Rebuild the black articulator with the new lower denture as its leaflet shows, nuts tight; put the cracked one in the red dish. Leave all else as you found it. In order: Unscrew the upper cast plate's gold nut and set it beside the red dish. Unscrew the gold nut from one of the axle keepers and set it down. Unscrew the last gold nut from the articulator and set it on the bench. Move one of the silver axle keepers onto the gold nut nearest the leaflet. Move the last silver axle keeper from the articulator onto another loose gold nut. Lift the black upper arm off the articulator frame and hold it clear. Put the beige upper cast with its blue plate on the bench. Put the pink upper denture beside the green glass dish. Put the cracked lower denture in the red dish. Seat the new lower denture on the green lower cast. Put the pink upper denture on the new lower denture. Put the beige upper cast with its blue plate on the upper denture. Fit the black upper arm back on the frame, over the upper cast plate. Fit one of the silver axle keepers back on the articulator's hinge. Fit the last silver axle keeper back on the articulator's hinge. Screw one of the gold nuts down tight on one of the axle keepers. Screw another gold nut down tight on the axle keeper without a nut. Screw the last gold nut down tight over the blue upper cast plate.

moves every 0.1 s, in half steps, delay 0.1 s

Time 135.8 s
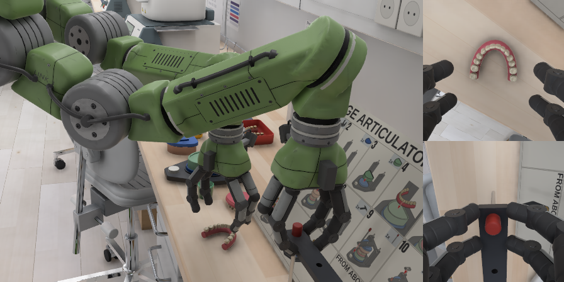C524 R532596387500600500597500526021t518481645i518519645m482519645r482481645e463559409 L508621440500600500575500433075t518545647i518454646m482454647r482546647e445552485

Ri502467483m502465480r502535480
Ri502467483m502465480r502535480 L498516500500500500500
Ri502467484m502465480r502535480 L496540500500504500500
Ri502467484m502465480r502535480 L494552503
Rt499522490i502467483m502465480r502535480 L496550502500504500500
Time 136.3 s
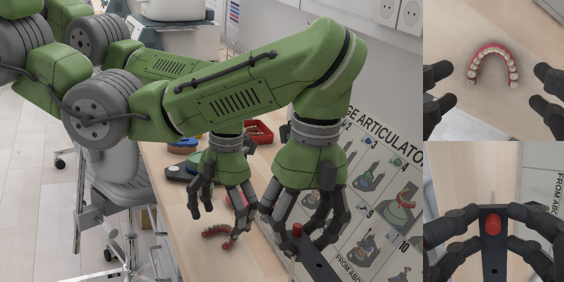C524 R532596386500600500597500526021t518481645i518519645m482519645r482481645e463559409 L508628439500600500573500432076t518545647i518454646m482454647r482546647e446553484

Ri502467483m502465480r502535480 L498532502
Rt500522490i502467483m502465480r502535480 L496514502
Ri502467484m502465480r502535480
Ri502467484m502465480r502535480
Ri502467483m502465479r502535479 Lt500499500i500501500m500501500r500499500
